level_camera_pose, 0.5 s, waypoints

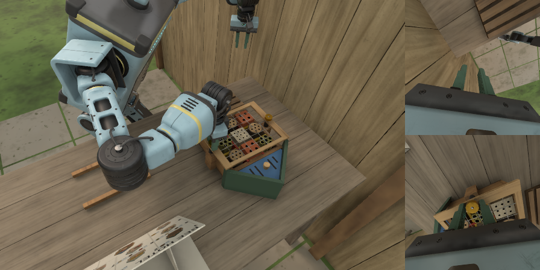R 51 709 548, 0 100 0, -32 0 95, 33. L 187 650 1048, 1 100 0, -99 1 14, 26. Base. Camera 1651, 2 77 63, 100 -2 0
R513677387500600500468500595033 L547663512501600500401501514026 B500500500

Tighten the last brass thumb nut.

R513677387500600500457500590012
